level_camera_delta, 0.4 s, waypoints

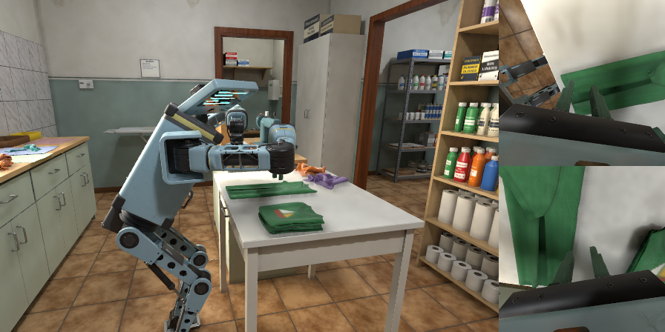R 133 364 1244, 0 100 0, 62 0 -79, 31. L -60 360 1388, 1 100 0, 97 -1 -25, 30. Base. Camera 1291, 0 25 97, 100 -1 0

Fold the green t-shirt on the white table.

R479500484500480500500 L499500504500449500500 B500500500
